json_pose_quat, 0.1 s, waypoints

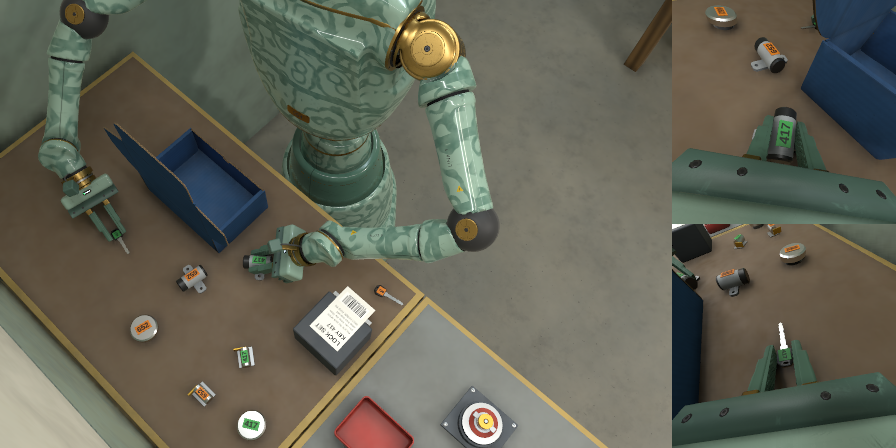R 571 -211 16, 27 76 -59, 94 -35 -1, 22. L 448 95 21, 40 -68 -62, -86 -51 0, 29. Base. Camera 758 511 1324, -34 -23 -91, -57 83 0
{"right": {"position": [0.571, -0.211, 0.016], "rotation": [0.262, -0.733, -0.508, -0.368], "gripper": 0.022}, "left": {"position": [0.448, 0.095, 0.021], "rotation": [0.216, 0.782, -0.443, 0.380], "gripper": 0.029}, "base": [0.000, 0.000, 0.000]}

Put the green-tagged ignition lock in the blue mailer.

{"right": {"rotation": [0.264, -0.732, -0.507, -0.371], "gripper": 0.000}, "left": {"position": [0.448, 0.094, 0.021], "rotation": [0.220, 0.782, -0.442, 0.380], "gripper": 0.019}, "base": [0.000, -0.001, 0.000]}
